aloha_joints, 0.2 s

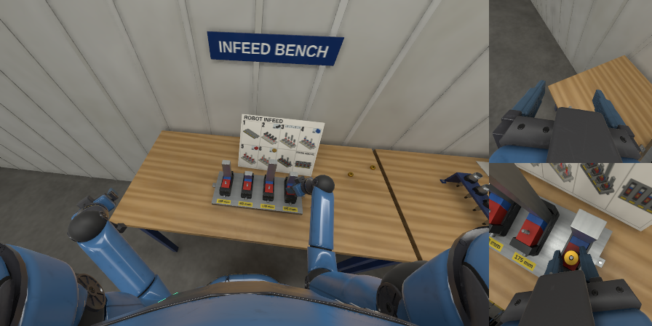R joints 14 1 103 20 -83 -41, 527 -245 85, 43 25 -87, 49 -87 -1, 35. L joints 43 -10 138 0 -75 4, 392 508 265, 59 55 -60, 71 -70 5, 94. Torso joints 783. Base. Camera 104 -2 851, 61 -2 -79, -3 -100 0
[0.751, -0.170, 2.401, -0.001, -1.302, 0.066, 1.00, 0.237, 0.022, 1.803, 0.350, -1.440, -0.722, 0.37, 0.783, 0.000, 0.000, 0.000]

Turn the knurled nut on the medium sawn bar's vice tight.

[0.750, -0.169, 2.400, -0.002, -1.302, 0.066, 1.00, 0.303, 0.138, 1.662, 0.497, -1.633, -1.198, 0.37, 0.783, 0.000, 0.000, 0.000]
